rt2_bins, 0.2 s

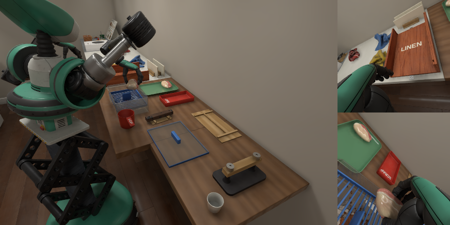R 382 -137 151, -14 -20 -97, 82 -57 0, 41, tips 16 16 124, 21 72 125, 4 73 125, -13 70 122, -28 68 109. L 345 392 202, 0 0 -100, -100 0 0, 96, tips 15 12 123, 21 -106 124, 4 -106 125, -13 -107 122, -28 -104 102. Base. Camera -291 -859 560, 69 49 -53, 58 -81 0

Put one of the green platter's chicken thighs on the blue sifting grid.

0 107 123 126 128 127 104 184 128 128 128 128 128 128 128 128 128 128 128 128 128 128 128 128 128 128 128 128 128 0 128 128 128 128 128 128 128 128 128 128 128 128 128 128 128 128 128 128
